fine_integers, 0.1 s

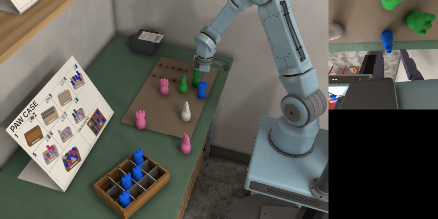R 448 -193 923, 1 0 -100, 19 -98 1, 35. Base. Camera 202 998 1866, 24 -69 -68, -94 -34 1
44782,-19300,92275,31230,2961,76,3473,0,0,0

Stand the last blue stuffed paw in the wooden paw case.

44842,-19171,91275,31226,2961,79,3473,2,21,0
